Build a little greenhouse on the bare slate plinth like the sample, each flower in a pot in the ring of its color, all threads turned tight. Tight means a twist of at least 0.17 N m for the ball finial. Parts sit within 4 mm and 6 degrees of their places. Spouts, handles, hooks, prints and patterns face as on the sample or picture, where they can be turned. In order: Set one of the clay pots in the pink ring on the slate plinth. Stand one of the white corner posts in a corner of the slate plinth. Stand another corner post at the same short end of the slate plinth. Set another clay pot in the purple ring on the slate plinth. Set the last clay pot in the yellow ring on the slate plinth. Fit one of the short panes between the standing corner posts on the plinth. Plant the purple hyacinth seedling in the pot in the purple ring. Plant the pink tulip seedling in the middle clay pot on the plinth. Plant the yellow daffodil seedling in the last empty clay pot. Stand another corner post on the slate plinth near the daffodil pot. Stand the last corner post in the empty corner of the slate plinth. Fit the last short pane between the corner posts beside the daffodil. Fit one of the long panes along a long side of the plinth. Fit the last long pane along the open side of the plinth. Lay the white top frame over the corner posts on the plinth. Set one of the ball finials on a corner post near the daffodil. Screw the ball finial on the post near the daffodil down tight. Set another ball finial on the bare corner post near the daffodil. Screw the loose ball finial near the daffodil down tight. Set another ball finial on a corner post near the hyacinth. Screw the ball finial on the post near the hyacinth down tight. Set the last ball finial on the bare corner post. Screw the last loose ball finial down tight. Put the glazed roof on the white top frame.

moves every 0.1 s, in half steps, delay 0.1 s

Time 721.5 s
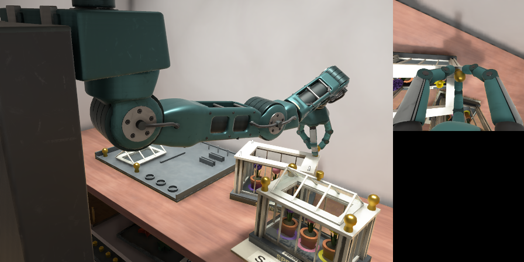C520 R597599488525596511561493421023t500483652i515508653m478513653e540560432

R501502502500550500500t500505500
R501500502500558500500t500505500
R502500503499564498500t500502499i495497498m505497498
R504500502499570498500t500508495i486492492m514492494
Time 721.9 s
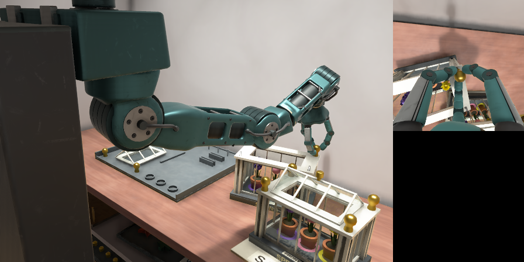C520 R597600488527596502531493405020t500488653i515509653m478513653e537566434

R504500500500572500500t500513492i479488488m520489490
R503500498500572500500t500513492i479488487m523487488
R501500497500570500500t500513492i478488485m525486485
R500498496499568498500t500514491i476487483m528484483
